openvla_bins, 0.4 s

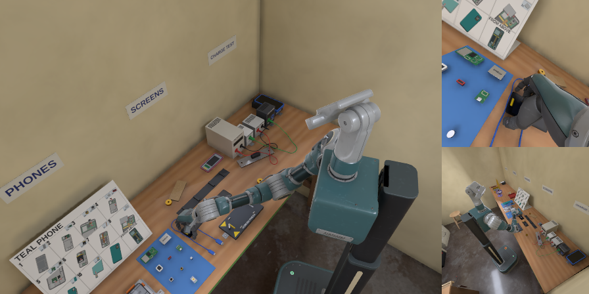R -146 362 1347, -3 79 61, -81 -37 45, 46, tips 16 5 124, 15 88 125, 7 44 74, -10 40 66, -22 39 60. Base. Camera 1226, -7 -69 -72

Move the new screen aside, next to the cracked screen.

128 128 128 128 128 128 54 128 133 128 128 122 128 128 128 127 128 128 128 128 128 128 128 128 128
